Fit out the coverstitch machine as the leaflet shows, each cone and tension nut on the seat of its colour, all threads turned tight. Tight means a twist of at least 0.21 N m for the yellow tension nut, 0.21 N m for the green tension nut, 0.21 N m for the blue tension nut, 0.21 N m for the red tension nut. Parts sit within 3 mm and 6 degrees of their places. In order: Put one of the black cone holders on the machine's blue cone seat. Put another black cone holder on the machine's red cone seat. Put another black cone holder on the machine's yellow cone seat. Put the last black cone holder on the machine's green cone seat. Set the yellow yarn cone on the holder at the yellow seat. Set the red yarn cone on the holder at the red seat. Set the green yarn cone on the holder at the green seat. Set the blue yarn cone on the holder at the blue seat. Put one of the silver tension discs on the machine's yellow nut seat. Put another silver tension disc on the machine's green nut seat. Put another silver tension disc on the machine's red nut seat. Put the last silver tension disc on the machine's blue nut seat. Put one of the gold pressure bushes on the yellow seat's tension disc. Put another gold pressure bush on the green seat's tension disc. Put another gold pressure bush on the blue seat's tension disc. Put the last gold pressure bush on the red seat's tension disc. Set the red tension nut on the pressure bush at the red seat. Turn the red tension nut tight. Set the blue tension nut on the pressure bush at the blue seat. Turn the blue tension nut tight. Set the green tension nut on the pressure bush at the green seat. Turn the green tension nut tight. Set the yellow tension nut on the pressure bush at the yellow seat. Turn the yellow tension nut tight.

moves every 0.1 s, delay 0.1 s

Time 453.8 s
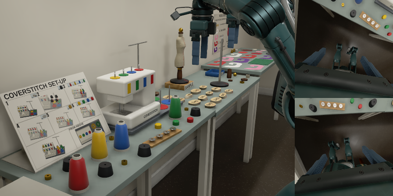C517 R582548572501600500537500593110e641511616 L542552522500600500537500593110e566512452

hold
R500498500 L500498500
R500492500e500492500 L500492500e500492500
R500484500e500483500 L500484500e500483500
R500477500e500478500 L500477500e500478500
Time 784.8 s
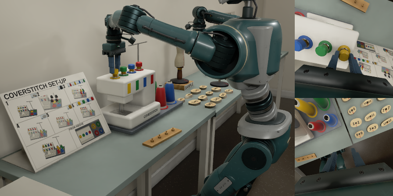C517 R567578684500600500567500574046e639541698 L465584617500600500440500420031e487522545

L500500500500557500500e498504501
L500500500500558500500
L500500500500557500500
L500500500500557500500
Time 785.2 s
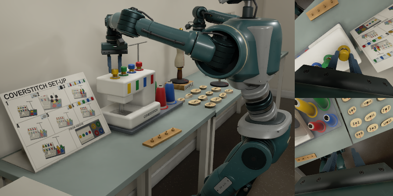C517 R567578684500600500567500574046e639541698 L465584617500600500400500491031e486524544

L500500500500557500500
L500500501500557500500e499503501
L500500501500557500500
L500500501500557500500
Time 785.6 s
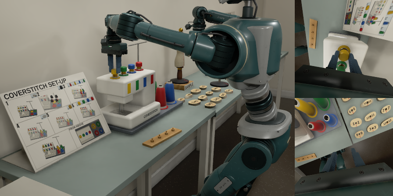C517 R567578684500600500567500574046e639541698 L465584617500600500426500567031e485526544

L500500501500557500500
L500499501500557500500
L500499501500557500500
L500499501500557500500e500501501
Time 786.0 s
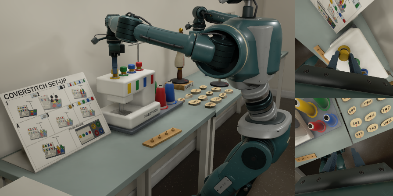C517 R567578684500600500567500574046e639541698 L465584617500600500510500600031e485529544

L500499501500557500500
L500499501500557500500
L500499501500553500500
L500499501500534500500
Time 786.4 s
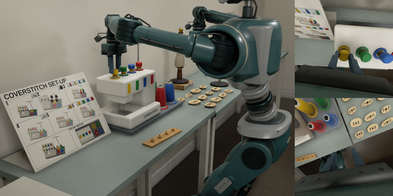C517 R567578684500600500567500574046e639541698 L465584617500600500579500561031e484531544

L500499501500514500500
hold
hold
L500499501500499500510
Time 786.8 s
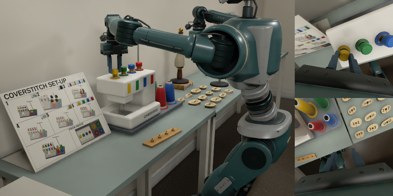C517 R567578684500600500567500574046e639541698 L465584617500600500590500543031e484531544

L500499501500499500509
hold
hold
L500500500500496501500
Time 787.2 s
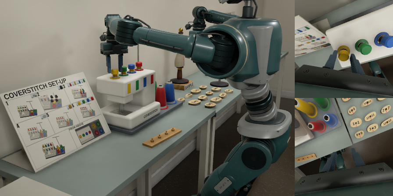C517 R567578684500600500567500574046e639541698 L465583617500600500590500543041e484531544

L500500500500478501500
L500500500500458500500
L500500500500448499500e502493500
L500500500500446500500
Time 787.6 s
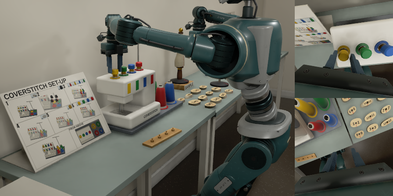C517 R567578684500600500567500574046e639541698 L465584617500600500566500576040e485529544

L500500500500446500500
L500501500500446500500
L500501500500446500500
L500500500500446500500
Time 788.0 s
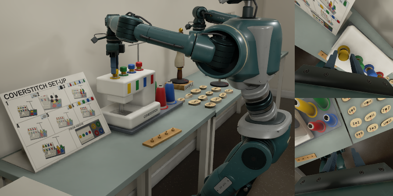C517 R567578684500600500567500574046e639541698 L465584617500600500493500600040e485528544

L500500500500445500500
L500500500500445500500
L500500500500446500500
L500499500500445500500e503491500
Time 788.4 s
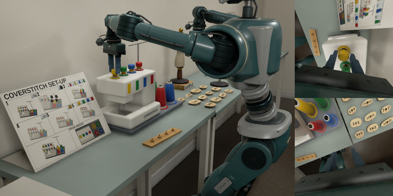C517 R567578684500600500567500574046e639541698 L465584617500600500431500572040e485527544

L500500500500445500500
L500500500500445500500
L500500500500445500500
L500500500500445501500
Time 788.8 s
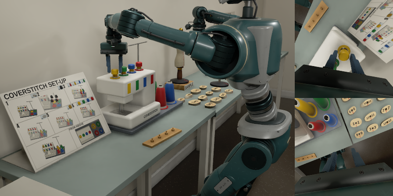C517 R567578684500600500567500574046e639541698 L465584617500600500400500491040e486524545

L500500500500446501500
L500500499500446500500
L500500499500445500500
L500500500500444500500
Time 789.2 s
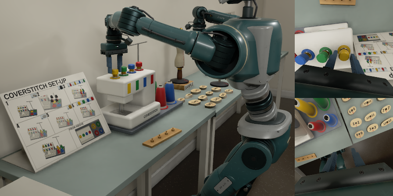C517 R567578684500600500567500574046e639541698 L465584617500600500428500430040e487522545

L500500500500446500500e504491502
L500500500500445500500
L500500500500445500500
L500500500500446500500
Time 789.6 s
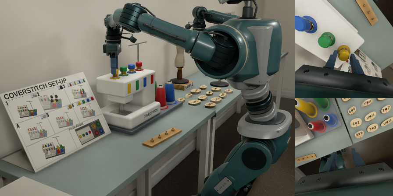C517 R567578684500600500567500574046e639541698 L465584617500600500501500400040e488519545

L500500500500446500500
L500500500500446500500
L500499500500445500500
L500500500500449500500
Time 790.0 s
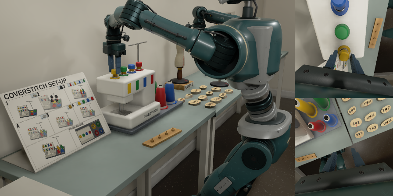C517 R567578684500600500567500574046e639541698 L465584617500600500578500437040e490516546

L500500500500468500500
L500500500500487500500
hold
L500500500500500500460
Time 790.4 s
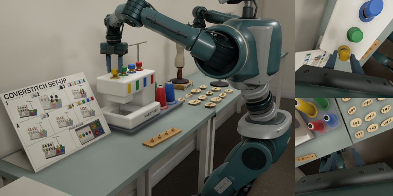C517 R567578684500600500567500574046e639541698 L465584617500600500596500472040e491515547

hold
hold
L499500500
L499500500500504500500
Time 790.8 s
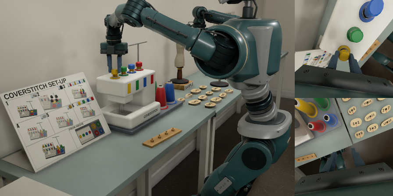C517 R567578684500600500567500574046e639541698 L465584617500600500596500472031e491515547

L499500500500522500500
L499500500500542500500
L499500500500553500500e497505498
L500500500500555500500
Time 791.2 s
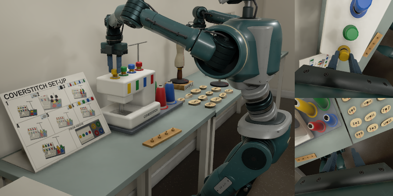C517 R567578684500600500567500574046e639541698 L465584617500600500577500436031e489516546

L500500500500554500500
L500500500500555500500
L500500500500555500500
L500500500500555500500
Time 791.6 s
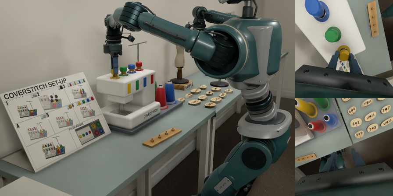C517 R567578684500600500567500574046e639541698 L465584617500600500509500400031e488520545

L500500500500555500500
L500500500500555500500e498505500
L500500500500554500500
L500500500500555500500
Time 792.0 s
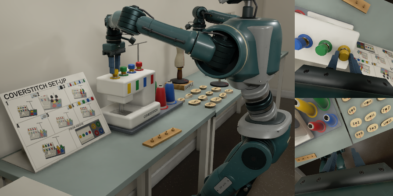C517 R567578684500600500567500574046e639541698 L465584617500600500435500424031e487522545

L500500500500554500500
L500500500500555500500
L500500500500555500500e499503500
L500500500500555500500
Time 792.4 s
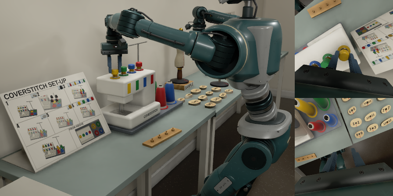C517 R567578684500600500567500574046e639541698 L465584617500600500400500493031e486525544

L500500500500554500500
L500500500500555500500
L500500501500555500500
L500500501500555500500
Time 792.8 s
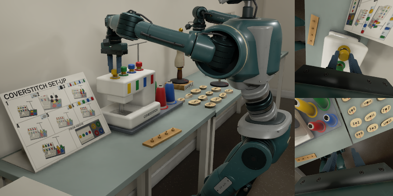C517 R567578684500600500567500574046e639541698 L465584617500600500418500558031e485527544

L500500501500555500500e500501500
L500500501500554500500
L500500501500555500500
L500500501500555500500
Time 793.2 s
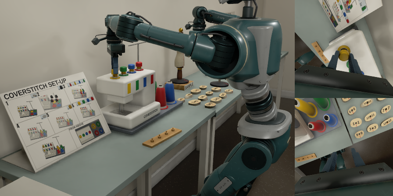C517 R567578684500600500567500574046e639541698 L465584617500600500494500600031e485529544

L500500501500555500500
L500500501500555500500
L500500501500555500500
L500500501500552500500e500500501
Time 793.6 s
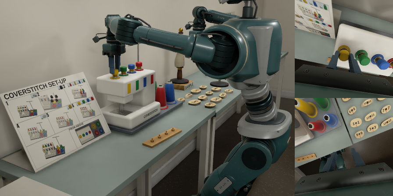C517 R567578684500600500567500574046e639541698 L465584617500600500567500574031e484531544

L500500501500533500500
hold
hold
hold
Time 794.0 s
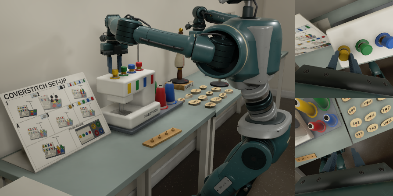C517 R567578684500600500567500574046e639541698 L465584617500600500589500545031e484530544

L500500501500502500515
hold
hold
hold
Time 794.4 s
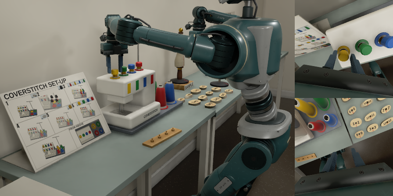C517 R567578684500600500567500574046e639541698 L465584617500600500590500543046e484530544

L500496500
L500490500
L502484497500498501500
L506480493501496501500
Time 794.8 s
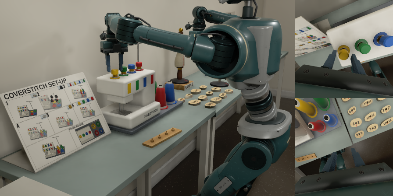C517 R567578684500600500567500574046e639541698 L465581617500600500590500543046e485530544

L513480485502492502540
L521483475504486503540
L527486468505483503540
L529487466505481503534
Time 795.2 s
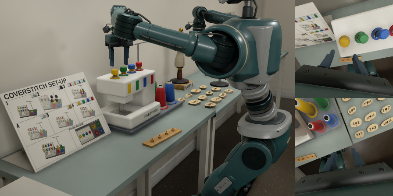C517 R567578684500600500567500574046e639541698 L473572607495600505581501559065e484524530

L528488467504481503500
L528488467504481504500
L527488468504482504500
L526488469504483503500e509492468
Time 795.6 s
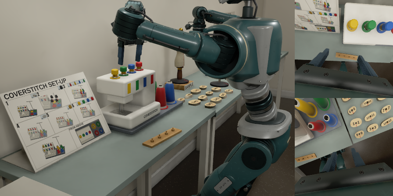C517 R567578684500600500567500574046e639541698 L484567594486599510562501579090e486522514

L520491475503486502500e508493475
L514494483502491501500e506496484
L508497491501495501500
hold
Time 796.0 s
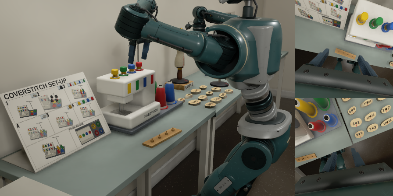C517 R567578684500600500567500574046e639541698 L490564586482598512550499587090e488520506

hold
hold
hold
hold
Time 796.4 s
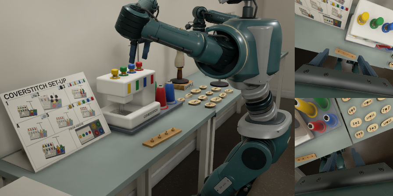C517 R567578684500600500567500574046e639541698 L490564586482598511549499587090e489520506

hold
hold
hold
hold
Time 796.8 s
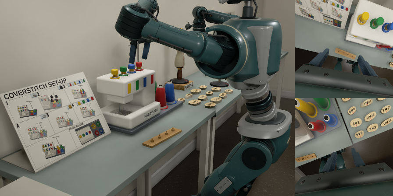C517 R567578684500600500567500574046e639541698 L490564586482598511549499587090e488520506

hold
hold
hold
hold
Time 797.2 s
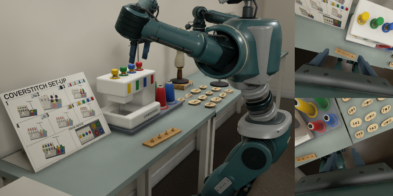C517 R567578684500600500567500574046e639541698 L490564586482598511549499587090e488520506

done
